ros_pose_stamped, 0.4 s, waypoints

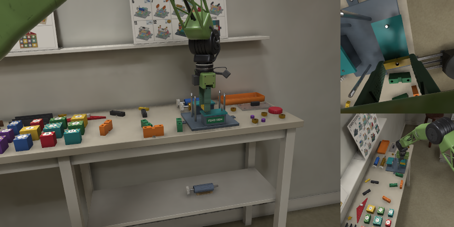R 980 -124 78, 0 0 -100, -84 -54 0, 51. Base. Camera 50 -381 382, 87 38 -32, 38 -92 -5
pose: {position: {x: 0.9796, y: -0.1244, z: 0.0777}, orientation: {x: -0.877, y: 0.480, z: 0.002, w: 0.001}}
gripper: {position: 0.0512}
base: {forward: 0.0000, left: 0.0000, turn_left: 0.000}

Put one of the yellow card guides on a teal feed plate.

pose: {position: {x: 0.9794, y: -0.1243, z: 0.0669}, orientation: {x: -0.877, y: 0.480, z: 0.002, w: 0.001}}
gripper: {position: 0.0416}
